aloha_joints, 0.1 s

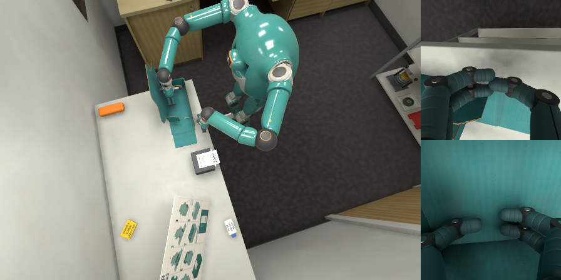R joints 90 33 -77 71 86 -77 -25, 555 -48 0, 5 7 -100, 14 99 7, 21, tips 0 -20 126, 12 19 129, -12 19 130. L joints 85 73 -80 115 90 -61 -40, 443 192 34, 10 -23 -97, 19 96 -21, 0, tips 0 6 128, 12 -3 130, -12 -3 130. Torso joints 469. Base. Camera 552 620 1145, -10 -27 -96, -92 39 -1
[1.480, 1.279, -1.401, 2.007, 1.566, -1.062, -0.703, 0.00, 0.000, 0.006, 0.128, 0.012, -0.003, 0.130, -0.012, -0.003, 0.130, 1.579, 0.578, -1.352, 1.238, 1.504, -1.338, -0.439, 0.17, 0.000, -0.020, 0.126, 0.012, 0.019, 0.129, -0.012, 0.019, 0.130, 0.469, 0.000, 0.000, 0.000]

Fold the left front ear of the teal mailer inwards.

[1.488, 1.284, -1.395, 2.007, 1.570, -1.067, -0.705, 0.00, 0.000, 0.005, 0.128, 0.012, -0.003, 0.130, -0.012, -0.003, 0.130, 1.568, 0.574, -1.359, 1.234, 1.495, -1.321, -0.440, 0.11, 0.000, -0.015, 0.127, 0.012, 0.015, 0.129, -0.012, 0.014, 0.128, 0.467, 0.000, 0.000, 0.001]
